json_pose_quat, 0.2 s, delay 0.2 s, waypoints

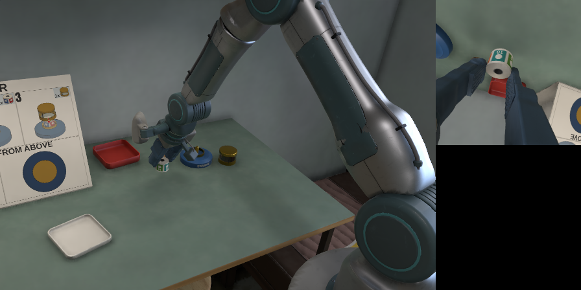R 696 62 920, 51 5 -86, -9 100 0, 34. Base. Camera -185 537 1553, 69 -53 -50, -56 -82 11
{"arm": {"position": [0.696, 0.062, 0.920], "rotation": [0.267, -0.043, 0.963, 0.013], "gripper": 0.034}, "base": [0.000, 0.000, 0.000]}

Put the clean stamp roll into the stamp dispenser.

{"arm": {"position": [0.744, -0.048, 0.926], "rotation": [0.269, 0.034, 0.962, -0.009], "gripper": 0.031}}
